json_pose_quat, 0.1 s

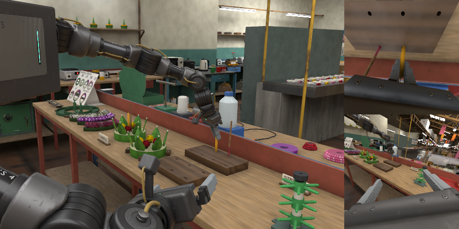R 642 -182 1123, 11 99 -7, 93 -8 35, 110. L 597 684 965, 30 25 -92, -62 78 0, 11. Camera 771 -731 1397, -26 94 -23, 96 27 1
{"right": {"position": [0.642, -0.182, 1.123], "rotation": [0.356, -0.447, -0.579, -0.582], "gripper": 0.110}, "left": {"position": [0.597, 0.684, 0.965], "rotation": [0.187, -0.322, 0.926, 0.067], "gripper": 0.011}}

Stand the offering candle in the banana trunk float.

{"left": {"position": [0.598, 0.684, 0.987], "rotation": [0.189, -0.322, 0.925, 0.067], "gripper": 0.008}}
